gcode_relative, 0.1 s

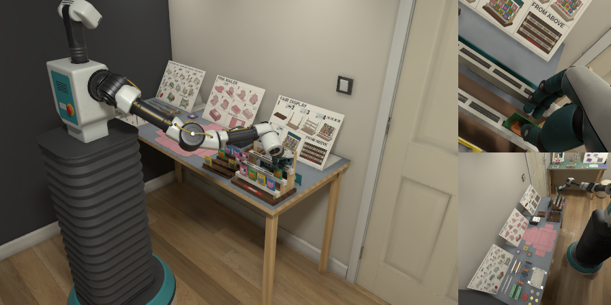R 508 -610 945, 11 14 -98, 99 -2 11, 13, tips 15 33 124, 24 60 125, 7 60 125, -10 41 59, -22 41 53. Base. Camera -744 -1406 1798, 67 58 -47, 66 -76 0

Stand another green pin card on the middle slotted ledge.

G91 G1 X0.0 Y0.0 Z0.0 A0.0 B0.0 C0.0 S13.6
M100 (ring) 0.1 1.1 -1.0
